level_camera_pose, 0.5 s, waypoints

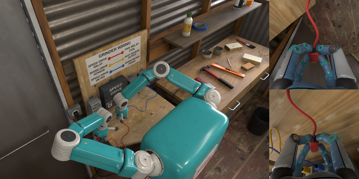R -89 1035 839, -2 97 23, -75 -16 64, 20, tips 0 -13 122, 13 0 122, 0 21 122, -19 0 122. L -212 1007 643, -22 98 -4, 78 15 -61, 20, tips 0 13 122, 12 0 122, 0 -20 122, -19 0 122. Base. Camera 1964, 0 68 73, 100 1 0
R478759460498597523425484564020t500500500i500500500m500500500r500500500 L447752411478598496578515439020t500500500i500500500m500500500r500500500 B500500500

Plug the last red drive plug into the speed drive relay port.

R476756459491597521408483535005t500510495i485499491m501485493r515499493 L451752430479598508536515408005t500491495i486502492m503515493r516502492
